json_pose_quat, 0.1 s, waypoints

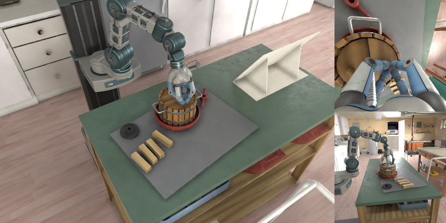R 610 177 1023, 31 -1 -95, 65 -73 22, 9, tips 0 -14 156, 15 0 157, 0 14 157, -13 0 157. Base. Camera 1322 -326 1832, -60 36 -71, 52 86 -1
{"arm": {"position": [0.610, 0.177, 1.023], "rotation": [0.061, 0.919, 0.361, 0.144], "gripper": 0.009, "thumb": [0.000, -0.014, 0.156], "index": [0.015, 0.000, 0.157], "middle": [0.000, 0.014, 0.157], "ring": [-0.013, 0.000, 0.157]}, "base": [0.000, 0.000, 0.000]}

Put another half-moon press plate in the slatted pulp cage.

{"arm": {"position": [0.610, 0.176, 1.018], "gripper": 0.000, "thumb": [0.000, 0.011, 0.139], "index": [-0.024, -0.001, 0.127], "middle": [0.000, -0.024, 0.125], "ring": [0.026, -0.001, 0.126]}, "base": [0.000, 0.000, -0.001]}
